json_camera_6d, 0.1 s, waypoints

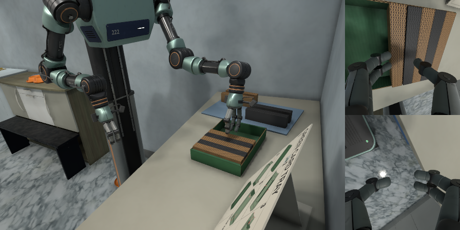R -231 108 852, 27 95 18, 46 4 -89, 40, tips 0 -29 130, 12 28 131, -12 28 131. L 238 56 885, -8 98 20, -61 11 -79, 43, tips 0 31 146, 12 -30 147, -12 -29 147. Base. Camera 547, -9 -90 -43
{"right": {"position": [-0.231, 0.108, 0.852], "rotation": [0.848, -0.322, 0.421, 0.456, 0.040, -0.889], "gripper": 0.040, "thumb": [0.000, -0.029, 0.130], "index": [0.012, 0.028, 0.131], "middle": [-0.012, 0.028, 0.131]}, "left": {"position": [0.238, 0.056, 0.885], "rotation": [0.790, 0.185, -0.584, -0.607, 0.109, -0.787], "gripper": 0.043, "thumb": [0.000, 0.031, 0.146], "index": [0.012, -0.030, 0.147], "middle": [-0.012, -0.029, 0.147]}, "base": [0.000, 0.000, 0.000]}

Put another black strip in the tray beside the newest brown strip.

{"right": {"position": [-0.231, 0.108, 0.852], "rotation": [0.848, -0.326, 0.418, 0.453, 0.036, -0.891], "gripper": 0.039, "thumb": [0.000, -0.029, 0.130], "index": [0.012, 0.028, 0.131], "middle": [-0.012, 0.027, 0.130]}, "left": {"position": [0.252, 0.035, 0.888], "rotation": [0.791, 0.188, -0.582, -0.605, 0.103, -0.789], "gripper": 0.043, "thumb": [0.000, 0.030, 0.146], "index": [0.012, -0.030, 0.147], "middle": [-0.012, -0.029, 0.147]}, "base": [0.000, 0.000, 0.000]}
